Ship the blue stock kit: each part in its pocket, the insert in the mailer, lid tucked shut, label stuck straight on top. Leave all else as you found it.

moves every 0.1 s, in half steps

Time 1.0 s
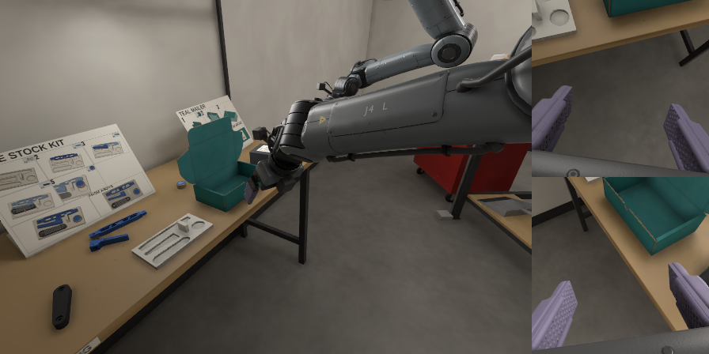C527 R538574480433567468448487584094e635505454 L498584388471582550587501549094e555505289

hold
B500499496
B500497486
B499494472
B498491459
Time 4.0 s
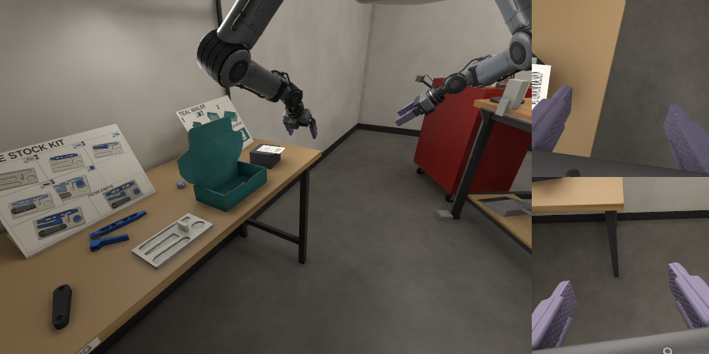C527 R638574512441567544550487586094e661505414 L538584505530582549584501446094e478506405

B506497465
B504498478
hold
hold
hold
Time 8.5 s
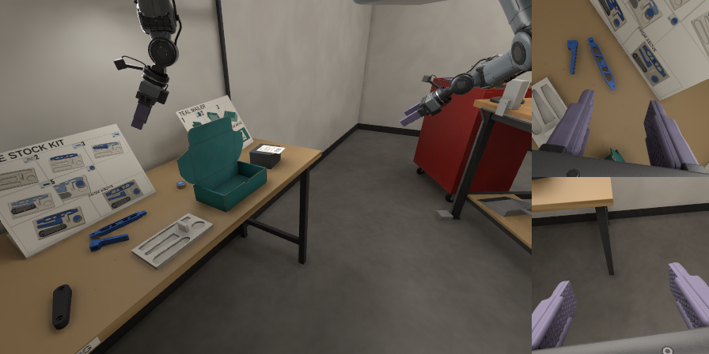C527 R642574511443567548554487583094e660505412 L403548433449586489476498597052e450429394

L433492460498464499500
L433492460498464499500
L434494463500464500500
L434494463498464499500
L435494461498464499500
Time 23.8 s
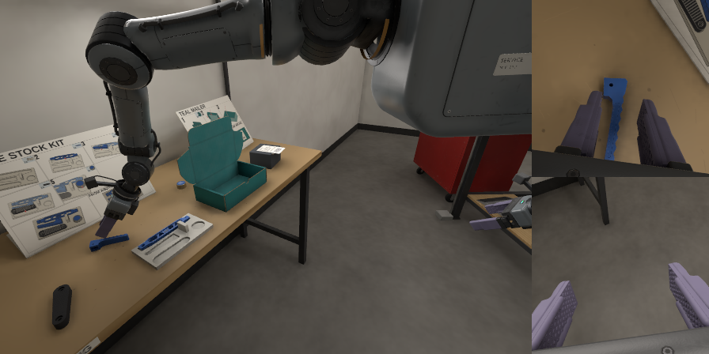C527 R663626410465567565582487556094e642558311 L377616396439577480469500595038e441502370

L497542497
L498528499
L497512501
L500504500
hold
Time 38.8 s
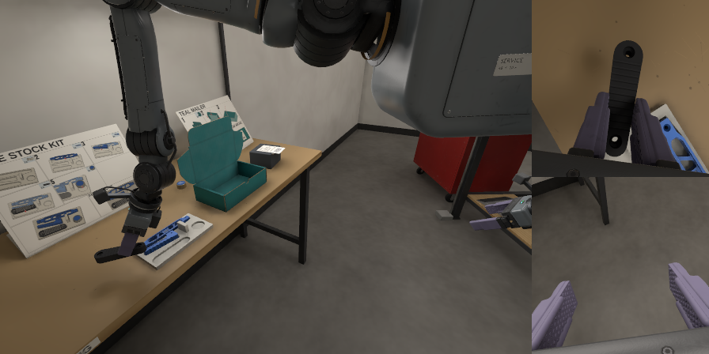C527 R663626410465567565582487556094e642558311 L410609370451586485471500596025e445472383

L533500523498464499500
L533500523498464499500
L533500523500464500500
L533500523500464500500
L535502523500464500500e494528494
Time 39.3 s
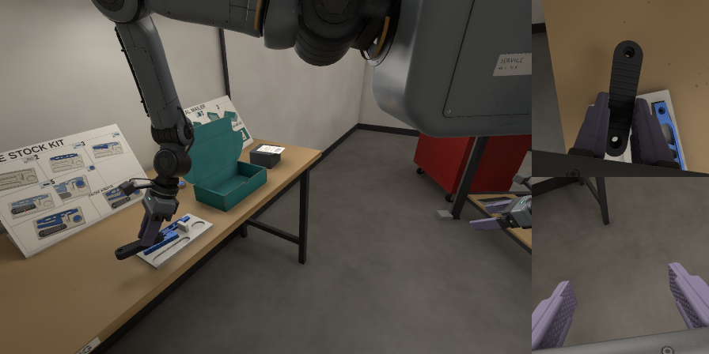C527 R663626410465567565582487556094e642558311 L419608376459586469440500580025e443476380

L534502525500464500500
L532502525498466499500
L529516522498470499500
L524530518500474500500
L514536509500486500500
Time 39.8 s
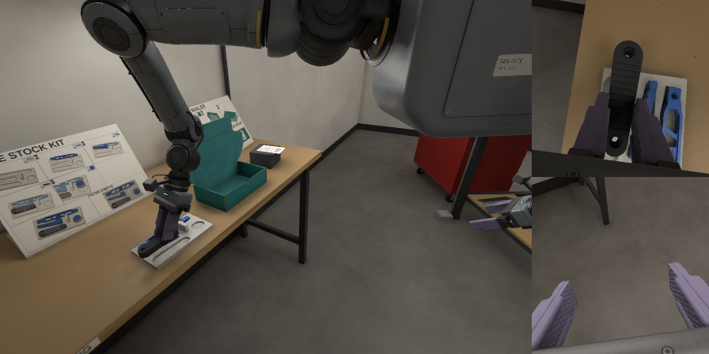C527 R663626410465567565582487556094e642558311 L428612383471586458418500558025e441489375

L506532502
L501520498
hold
hold
hold
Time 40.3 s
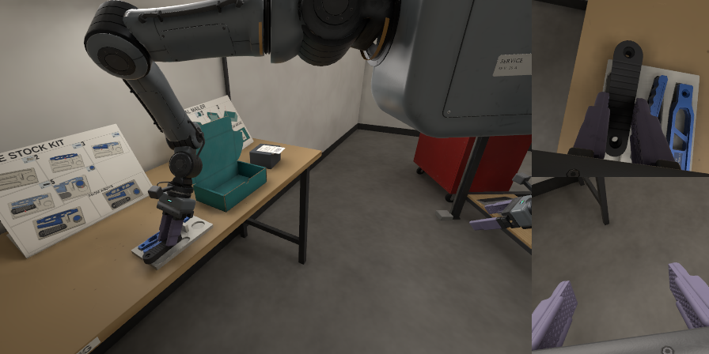C527 R663626410465567565582487556094e642558311 L428617383471586458418500557025e440496373

L505508506
L507516513
L507518511
L505516506
L501514503
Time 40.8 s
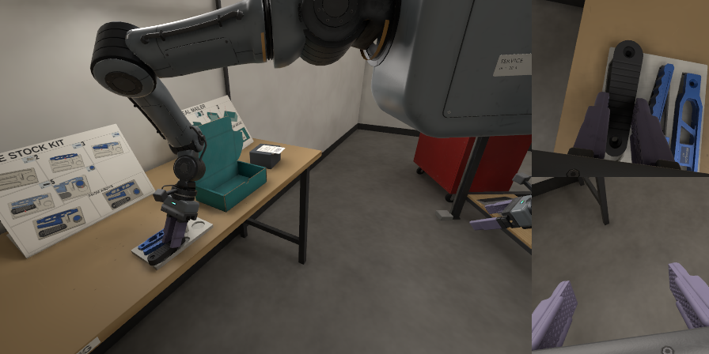C527 R663626410465567565582487556094e642558311 L430620385471586457418500557025e441503370

L500512500
L500510500
hold
hold
L500492500
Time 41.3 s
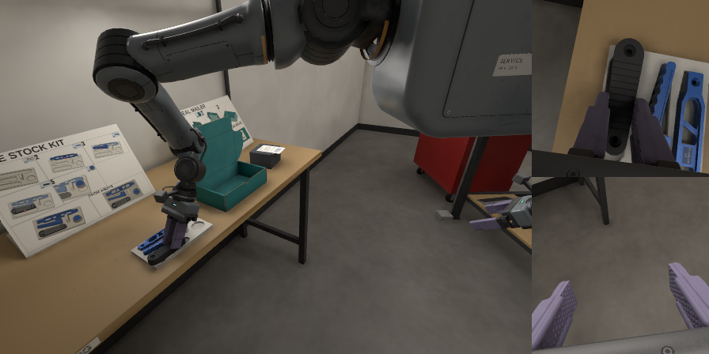C527 R663626410465567565582487556094e642558311 L430621385471586457418500557025e441506369

L499480497
L494476492
L490480486
L493488489
hold
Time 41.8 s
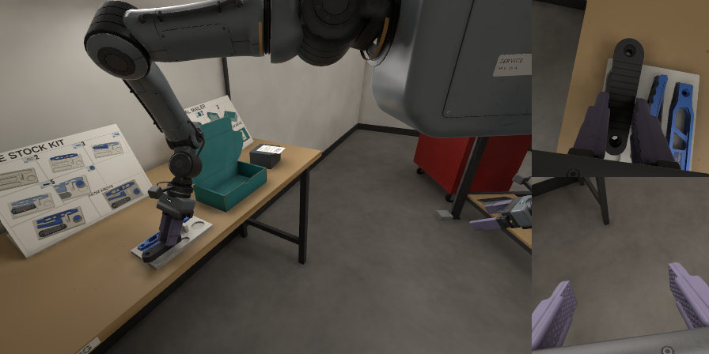C527 R663626410465567565582487556094e642558311 L428617383471586458418500557025e440496373

hold
hold
L503508505
L504518508500498500500
L505520504
L504516501
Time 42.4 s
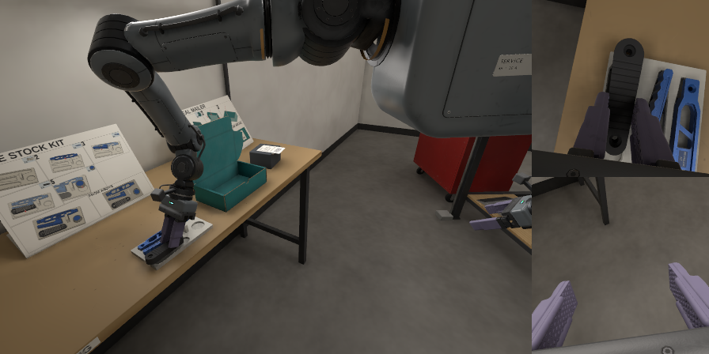C527 R663626410465567565582487556094e642558311 L429620384472586457417500556025e441501370

L499512502
L497510501
L500506500
hold
hold
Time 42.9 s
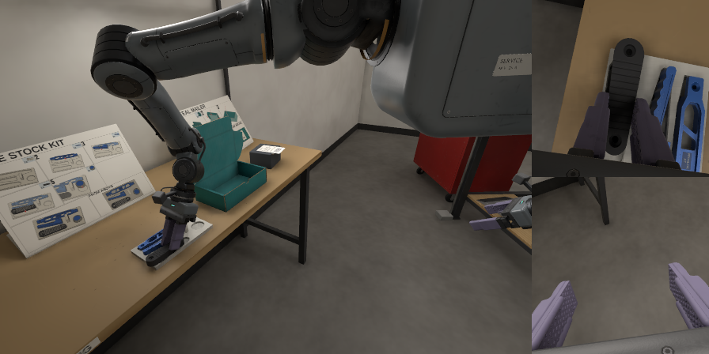C527 R663626410465567565582487556094e642558311 L429621384471586457417500556025e441504369

L505500506
L509496513
L512496516503500499500
L512500516504500499500
L505506510506500495500
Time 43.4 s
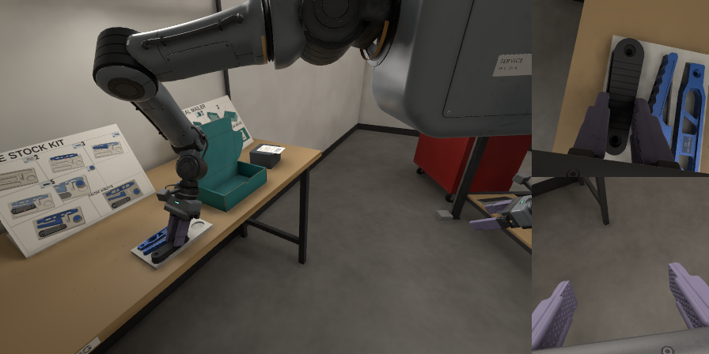C527 R663626410465567565582487556094e642558311 L431621387472587459417500556025e441505369

L501508503508500494500
L498504499
hold
hold
L500502500500500500510
L500502500500500500507
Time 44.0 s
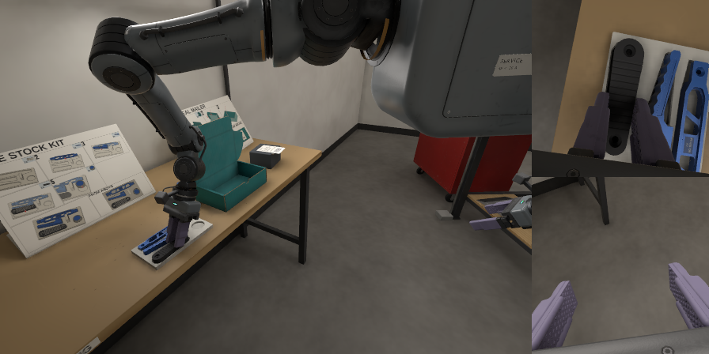C527 R663626410465567565582487556094e642558311 L431622387474589462417500556025e441502370

hold
hold
hold
hold
L500496500
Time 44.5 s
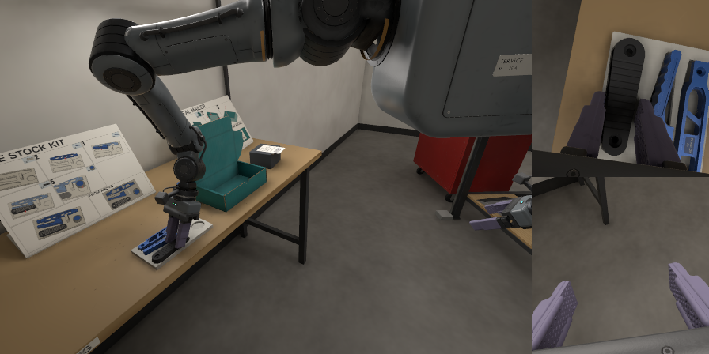C527 R663626410465567565582487556094e642558311 L431622387474589462417500556032e441502370

L500486500
L500472500
L496450499
L487434494e507394550
L466434481e516386549
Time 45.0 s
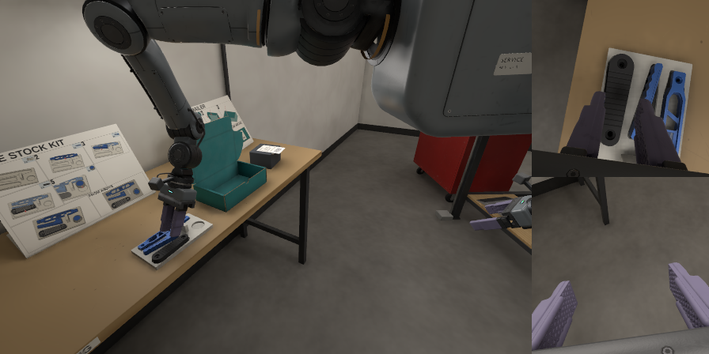C527 R663626410465567565582487556094e642558311 L429610386474589462417499556032e441486377

L447442467501500498533
L435450459
L431454460
L436460463
L445466468
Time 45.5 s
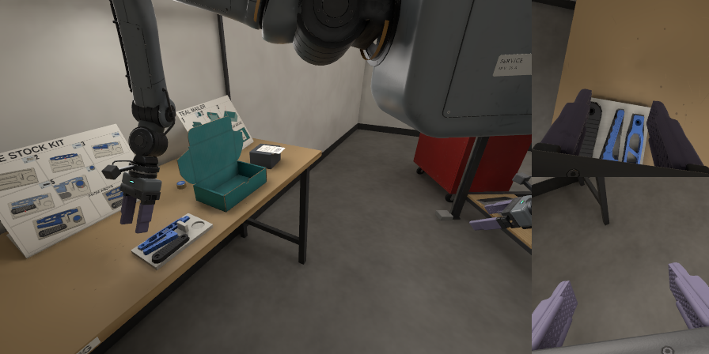C527 R663626410465567565582487557094e642558311 L412597376474589462417500556064e446466382

L460474475
L473484485
L488492492
hold
hold
hold
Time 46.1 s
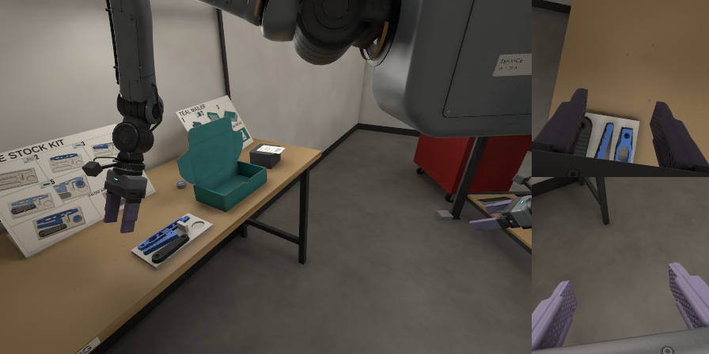C527 R663626410465567565582487556094e642558311 L407594373474589462417500556065e447463381

L499502502
L499504504501502498500
L498506508501506496500
L496510513502510492500
L495514522505516489500e495508490
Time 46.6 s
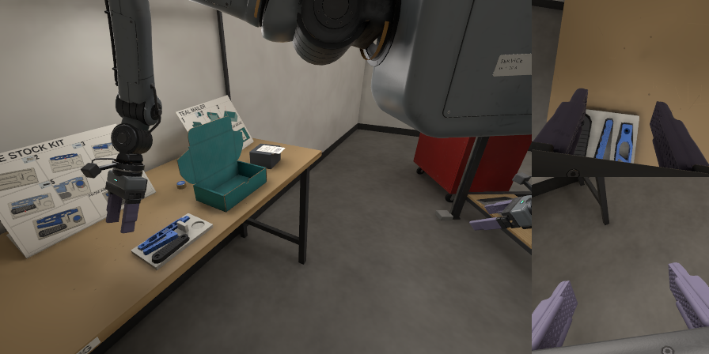C527 R663626410465567565582487556094e642558311 L406596375476591465421503561065e447464381

L493516529508520488500e493510483
L489520536510524486500e491514481
L489522543511530485500e489522480
L487524548514534483500e490522478
L485524554515540484500e489526480
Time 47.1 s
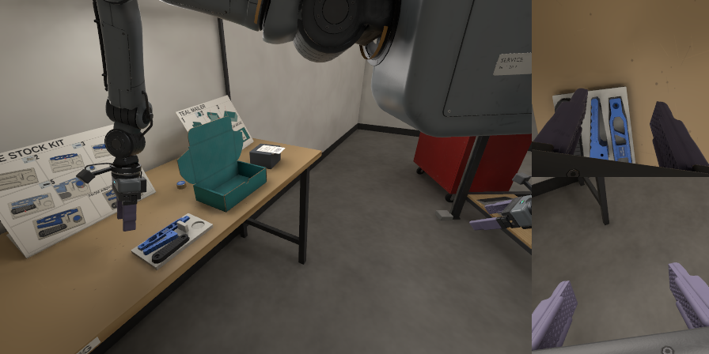C527 R663626410465567565582487556094e642558311 L403602387483597481441505581065e444468376

L485524560517544486500e490528478
L486524567519548487500e489534480
L484522571520554489500e491534482
L483518576523558493500e491538482
L483514581525560495500e493538483
